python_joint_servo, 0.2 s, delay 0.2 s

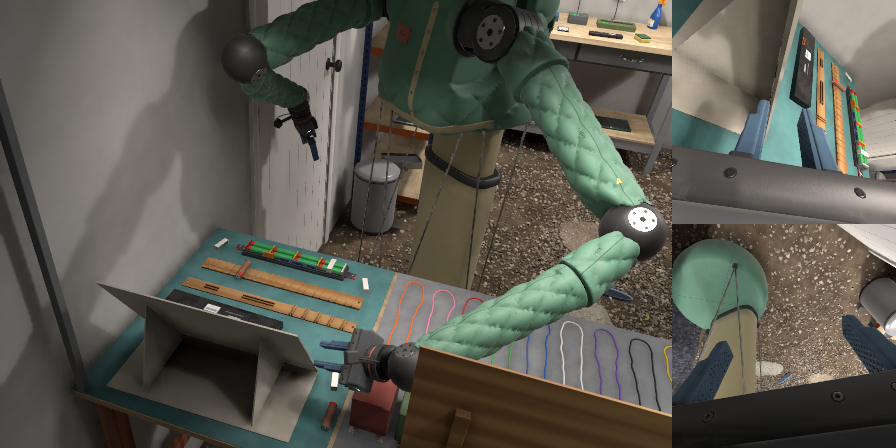R joints 83 -17 146 138 -50 -50 -121, 226 -394 87, -29 0 -96, -19 -98 6, 110. L joints 16 66 -38 86 140 -49 -62, 711 499 137, 38 -82 -43, -66 -56 50, 30. Torso joints 917. Base. Camera 1153 1152 1004, -47 -68 -57, -84 53 6
right.servo_j([1.449, -0.292, 2.552, 2.411, -0.878, -0.874, -2.106])
right.gripper.move(0.110)
left.servo_j([0.276, 1.148, -0.655, 1.508, 2.436, -0.858, -1.087])
left.gripper.move(0.030)
torso.move(0.917)
base.move(0.000, 0.000, 0.000)

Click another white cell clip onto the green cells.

right.servo_j([1.449, -0.291, 2.552, 2.410, -0.880, -0.873, -2.105])
left.servo_j([0.207, 1.245, -0.711, 1.708, 2.385, -0.688, -1.027])
left.gripper.move(0.060)
